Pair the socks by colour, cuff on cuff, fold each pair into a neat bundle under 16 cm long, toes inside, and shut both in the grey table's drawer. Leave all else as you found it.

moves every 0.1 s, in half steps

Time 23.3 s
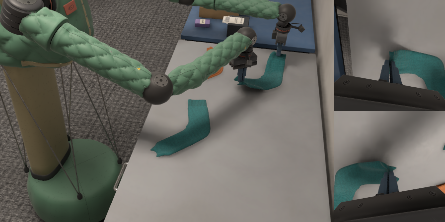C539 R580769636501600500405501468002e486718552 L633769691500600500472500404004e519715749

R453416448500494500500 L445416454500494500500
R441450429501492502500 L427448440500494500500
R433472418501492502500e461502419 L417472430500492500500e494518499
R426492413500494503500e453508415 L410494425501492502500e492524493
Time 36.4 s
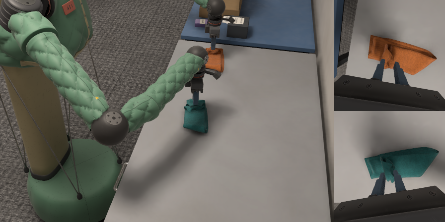C539 R528769598501600500504500400034e451717497 L555769709500600500494500400035e480698810

R499442443e487464470 L494442442500500500500
R499470423500500500507e471470462 L495468421502500499506
R501490422 L492490420
R500494434 L493494435
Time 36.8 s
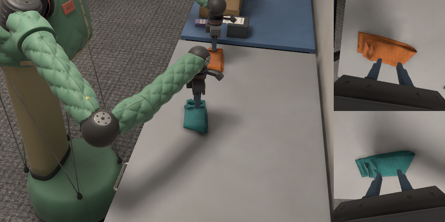C539 R529764583501600500504500400042e445711489 L555764694500600501494501400042e488701803

R498498461 L494496462
hold
hold
hold
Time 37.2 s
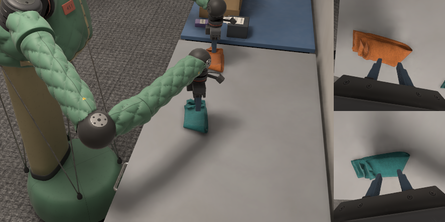C539 R528763580501600500504500400042e443710487 L555763692500600501494501400042e490703800

R497496500500502500500
R498498497
R498500494 L498500494
R496516481500502500500 L497516480499502498500
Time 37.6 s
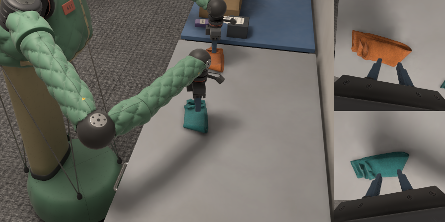C539 R528764580501600500503500400042e443710487 L555764691500600501494501400042e490703800

R493534465500506500500 L495536464499504498500
R491554449500508500500 L494552452500506500500
R491560449501506502500 L497558450500506500500
R491560459501506502500 L496560458500506500500
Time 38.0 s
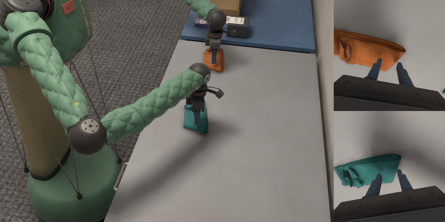C539 R528775570500600500498500400042e436713484 L554775681500600500490500400042e493710793

R495554476500506500500e491516502 L496554475500506500500
R497540490 L496538491
R499526498499502498486 L497526500499502498486
R499512508500500500500 L498512507499500498500
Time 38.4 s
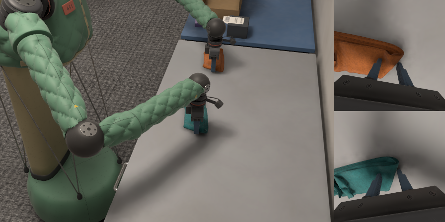C539 R527783568500600500496500400042e434715483 L554783680501600500488500401041e494715790

R498504517500500500490 L501504514500500500472
R499502518500500500490 L500504517
R499502518500500500490 L500504517498500501493
R499502516500500500490 L500504517500498500493
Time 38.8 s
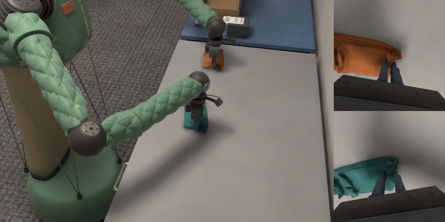C539 R527783572500600500496500400022e436716485 L555783682501600499488500401008e493714792

R497502512498500501490 L499504516
R496502508498500501490 L497502510
R498502504500500500490
R497502500500500500493
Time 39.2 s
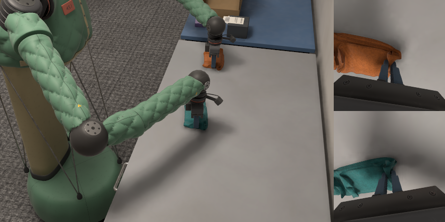C539 R528783573500600500496500400006e437717486 L555783684501600500488500401008e492713793

R497502500500500500494 L498504501
hold
R496502501
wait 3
R496474508 L499476508e506488501
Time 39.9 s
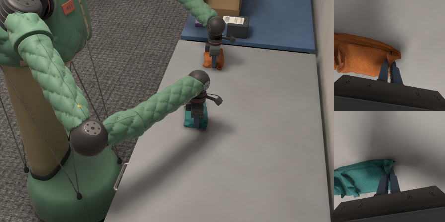C539 R528783573500600500496500400007e437717486 L555783684501600500489500401008e492713793

R496448515 L500448517
R499426528 L502426529
R499424538 L499424538
R498430554 L504430552
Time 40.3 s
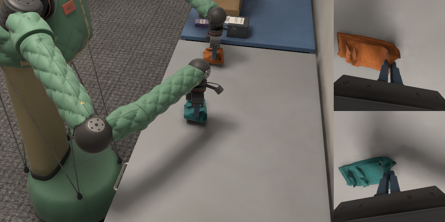C539 R528771579500600500496500400006e441714487 L555771690501600500489500401008e490706798

R500446563e551492534 L505446564
R503468573e555500543 L508466574
R502484582e556510551 L510482580
R501504584e552520556 L509502581
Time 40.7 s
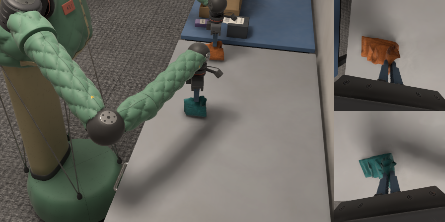C539 R528763593500600500496500400006e450713494 L557764704501600500488500401008e484698807

R503516583e549526558 L509516581
R501530577e543532560 L506528578
R502536572e538532557 L507536572
R501544564e531532554 L506542564
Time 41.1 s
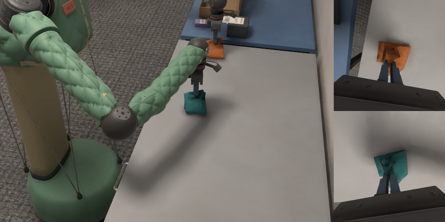C539 R529769610499600499496499400006e458718505 L559769721501600500489500401008e476694815

R501546552 L503544550
R500544533 L503540530
R498534517502500499505 L500534517500500500504
R497514510 L500512510
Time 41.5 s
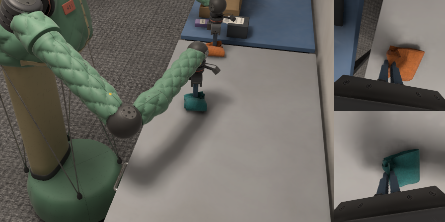C539 R529778618500600500496500400006e461723512 L560778728500600499488499401008e473694816

R498498511500500500517 L498496511500500500516
R498488511 L500488513
R498488511 L498488511
hold
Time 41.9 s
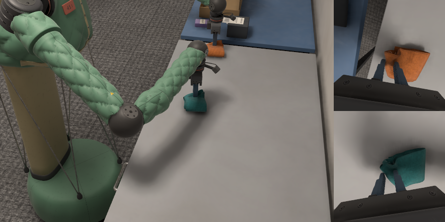C539 R529777620500600499496499400023e462724513 L560778731500600499489499401024e472693818

L498494501
hold
hold
R496468498 L498468497
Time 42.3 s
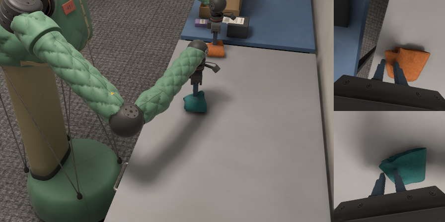C539 R529777621499600500496500400023e462724514 L560777731500600499489499401024e472693818

R497438492500500500512 L497438492500500500512
R497418472e507462480 L494418472
R495424451500500500536e495460466 L490422450500500500535e528500481
R496444435e484466459 L490442437
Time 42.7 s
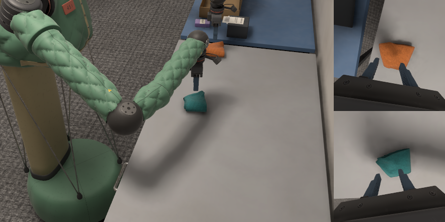C539 R529762614500600500496500400058e462717509 L559762725500600499489499401060e473690817

R494466439 L491464439
R497486462 L493486460
R498492487
hold
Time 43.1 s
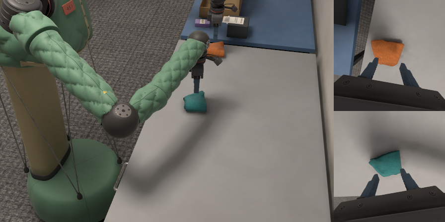C539 R529760608499600500496500400059e459714503 L559760718500600499489499401060e477692815

L497496502
R497498500
hold
R498500497 L498496497
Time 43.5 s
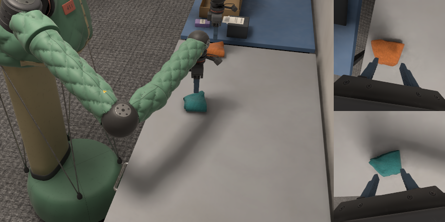C539 R529760608499600500496500400059e459714503 L559760718500600499489499401060e477692814

L498496497
R498498497
hold
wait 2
B497501498
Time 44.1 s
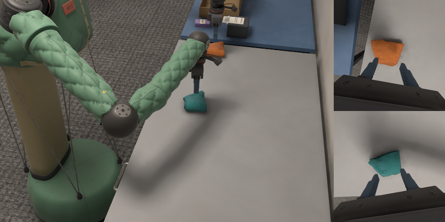C539 R529760607499600499496499400059e459714503 L559760718500600499489499401060e477692814

B488503491
B475507482
B462511473
B451514465
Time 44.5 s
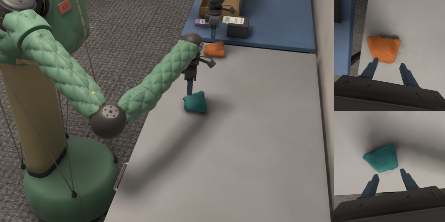C539 R519761605499600500491500400059e444714504 L554760714500600499484499401060e476691815

R491492502 B443516459
B437518455
B438518455
B438518455
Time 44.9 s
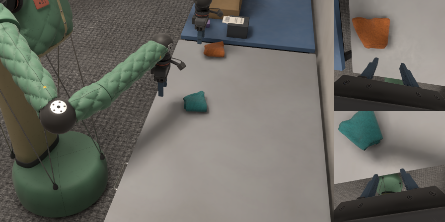C539 R490759601500600500479499402059e404714510 L538759705500600499472499404060e474692814

B444516460
B451514465
B463511473
B475507482
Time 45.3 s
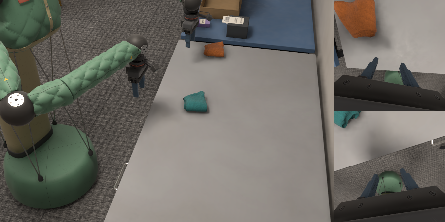C539 R467760601500600500470499405059e372714518 L525759699500600499463499407060e473692813

hold
hold
hold
hold
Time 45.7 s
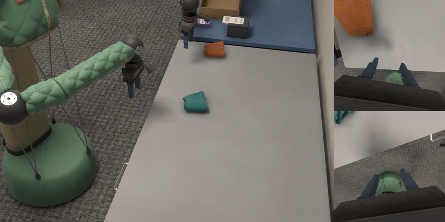C539 R465761600499600500468500405059e368714520 L524760698500600500461499408060e473692813

hold
hold
hold
hold
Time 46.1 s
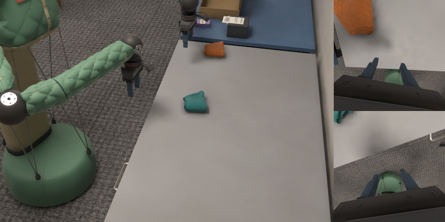C539 R464760601500600500468499405059e368714520 L523759699500600499461499408060e472692814

hold
hold
hold
R486500469491480496497 L507496508500516500506
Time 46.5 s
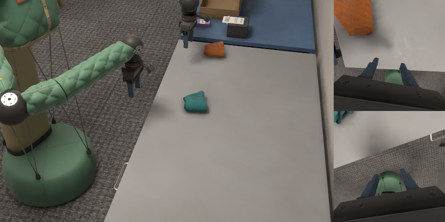C539 R464760600499600500468500405059e368714520 L524760698500600499461499408060e472692814

R476506435483458490496 L519498514500530500511
R467512408478448486500 L528498519500538500500
R462514397478448486500 L530498520500538500517
R463514390477448488500e419460452 L536498525501538498500
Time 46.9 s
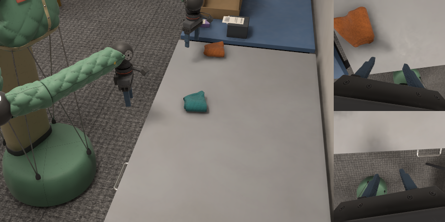C539 R459763584510599488500487401055e356708511 L529760702499600499441499420077e472691814

R463514390477448488496e413462455 L541500525500538497505
R461514391477448488500e408464459 L546500529498540499500
R460514393477448488497e400470463 L546500529500538500506
R461514391477448488500e397468468 L544498531501538498500
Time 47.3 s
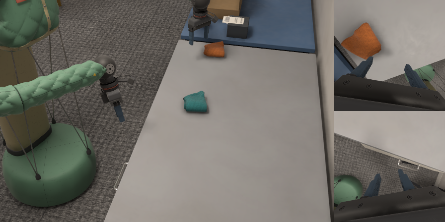C539 R452766561525594478534470411048e335700501 L538761708500600499421499439088e472690815

R462516394478448489500e398470473 L541500528501538498506
R463518395478448489500e398472479 L543500530500538500500
R465524396478448486496e396478485 L544500528500538500505
R471544408478448486500e413488493 L544498528500538500500
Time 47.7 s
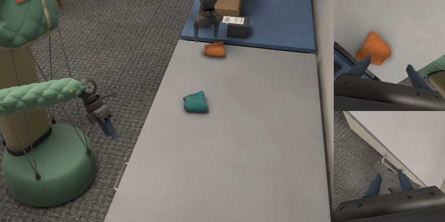C539 R445770540542588476560454434044e313694496 L548761714499600499407499462099e472689815

R476564425478448486500 L539500524501538498506
R489584452477448488500 L535500524501538498500
R496590472478450489495 L532500521501540498505
R503578492483458490500 L527498518500538500500
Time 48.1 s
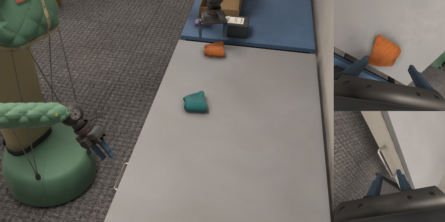C539 R443786529557580482573441467039e302695496 L555762719500600500401500489110e473689814

R502564497486466492500 L522498514498536499500
R502534501492482494500 L511496508498522499500
hold
hold
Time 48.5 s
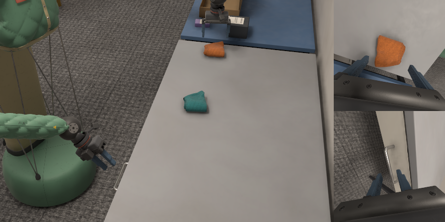C539 R443795528563577486575436483039e301699497 L559762721500600499400500507110e473689814

hold
hold
hold
R499498502
R500498503 L499496502
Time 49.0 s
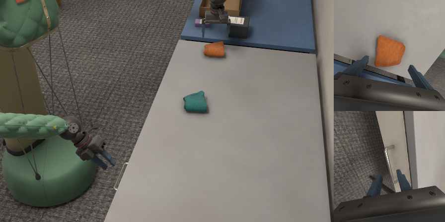C539 R444795528563577486575436483039e301699497 L559762721500600499400500506110e473689814

hold
hold
hold
R501500498
R516518495
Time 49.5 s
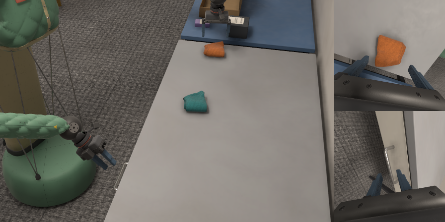C539 R444795529563577486575436483039e302699497 L559762721500600499400500506110e473689814

R532538491
R540552490
R540550487
R534542491
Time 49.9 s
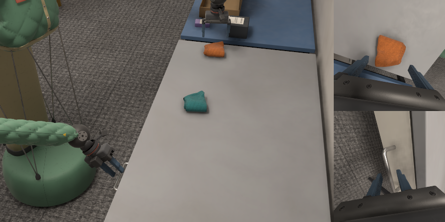C539 R452805527563577486575436483039e310705499 L559762721500600499400500506110e473690814

R522528494500500500460
R510514497
hold
hold
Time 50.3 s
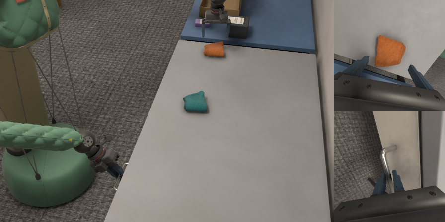C539 R455809526563577486575436483011e314708500 L559762721500600499400500506110e473689814

hold
hold
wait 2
R485496504
R471496508
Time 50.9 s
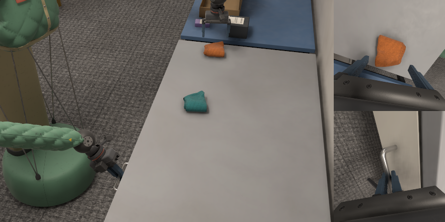C539 R455809526563577486575436483012e313708500 L559763721500600499400500506110e473689814

R450496513
R435496517
R420498520
R410498523
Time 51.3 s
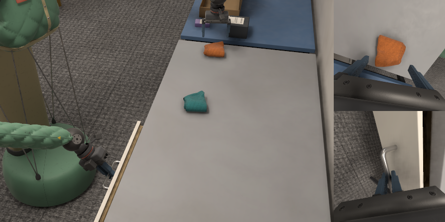C539 R443809529563576485575435484012e304707500 L559762721500600499400500506110e473689814

R402498524
R398498526
R396498525e432482501
R396498525e433478503
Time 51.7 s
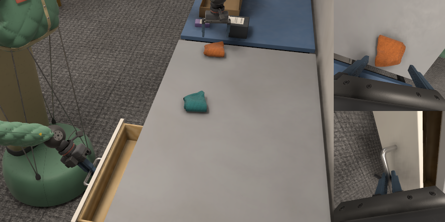C539 R424809533563576485574435484012e288705500 L559762721500600499400500506110e473689814

R396498525
R402498524
R409498522
R421498519
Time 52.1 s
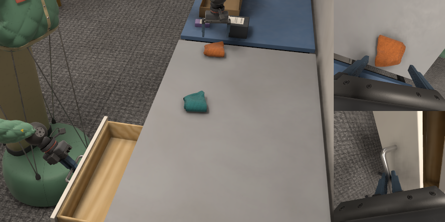C539 R406809537563576485574435484012e274701501 L559762721500600499400500506110e473689814

R436498515
R452498511
R470498507
R482498504
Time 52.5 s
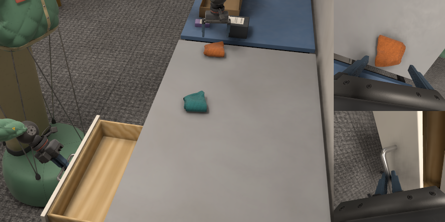C539 R399809538563576485574435484012e268699502 L559762721500600499400500506110e473689814

hold
hold
R498498499500500500500
hold
hold
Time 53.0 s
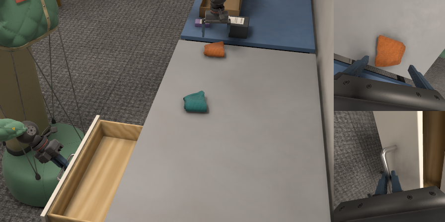C539 R399809538563576485575435484012e268699502 L559762721500600499400500506110e473689813

hold
R498498499 L498498499
hold
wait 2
R500498500500500500528
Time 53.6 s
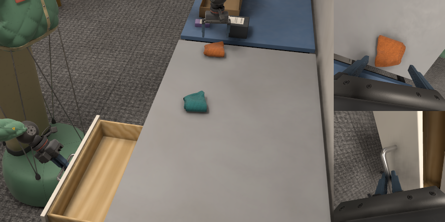C539 R399809538563576485575435484012e268699502 L559762721500600499400500506110e473690813

hold
L497496500
hold
R493492502
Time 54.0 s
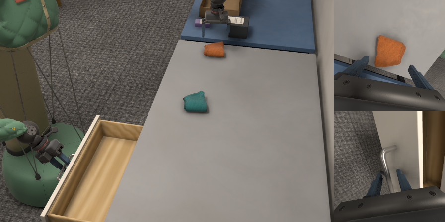C539 R400809538563576485575435484040e268699502 L559763721500600499400500506110e473690813

R477466508502500501500
R466436512
R475408514
R496394515
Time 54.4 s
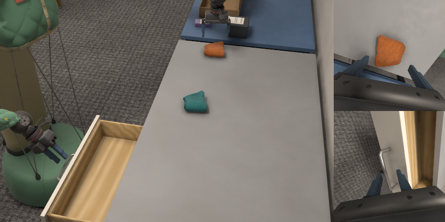C539 R395795541562577486575436483040e262692503 L559762721500600499400500506110e473690814

R516386515502498504500
R532392521503496510500
R553410530502494514500
R571426538502492517500e589508474
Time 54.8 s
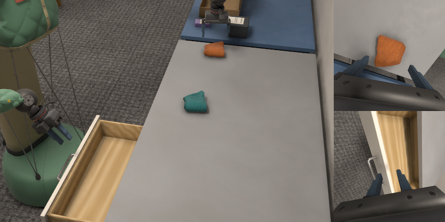C539 R401777545558580488579441484040e263686501 L559762721500600499400500506110e473690813

R586450545501490518500e624518471
R591472548501492518500
R596486552501492518500
R596490552501492518500
